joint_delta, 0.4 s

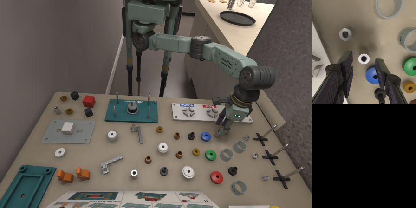R joints -69 103 83 49 84 104 110, 704 454 70, 0 0 -100, 100 -3 1, 35. Torso joints 577. Base. Camera 1129 225 571, -68 -8 -73, -21 97 9

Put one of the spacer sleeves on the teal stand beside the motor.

R487480506530506480487500
